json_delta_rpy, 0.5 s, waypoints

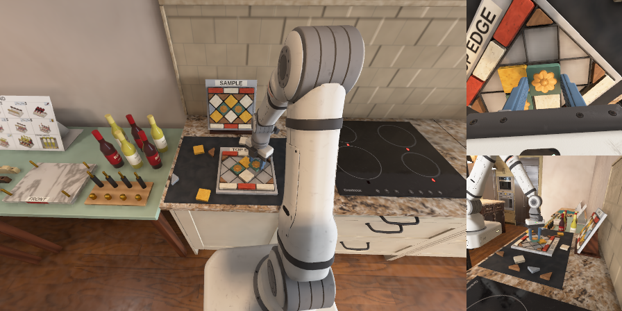R 505 0 974, 1 0 -100, -78 -62 -1, 49. Base. Camera 1 144 1603, 66 -5 -75, -8 -100 0

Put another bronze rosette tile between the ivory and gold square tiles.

{"arm": {"position": {"x": -3.9, "y": 4.5, "z": -3.8}, "rotation": {"roll": 0.4, "pitch": 0.0, "yaw": 0.1}, "grip": 0.36}}
